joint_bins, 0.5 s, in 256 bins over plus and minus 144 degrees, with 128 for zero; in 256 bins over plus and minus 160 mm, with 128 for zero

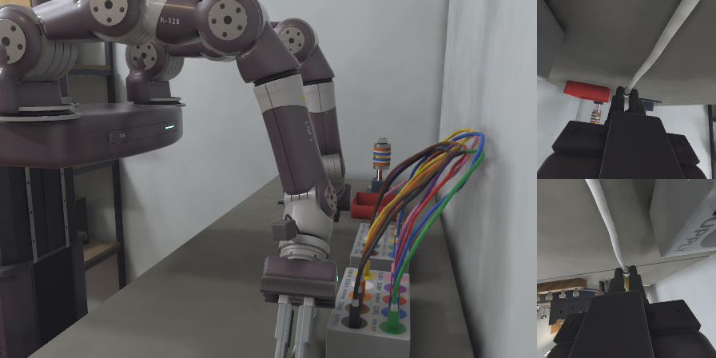R joints -8 73 12 78 -70 47 -23, 493 -286 924, 4 -69 -72, 100 7 0, 13. L joints 3 77 4 90 -81 48 -12, 445 374 923, -5 73 -68, -100 -7 0, 12. Torso joints 887. Base. Camera 612 -810 1257, -27 94 -20, 96 27 0

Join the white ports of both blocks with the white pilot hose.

130 113 126 140 145 124 115 0 130 113 125 138 145 124 113 1 128 128 128 128
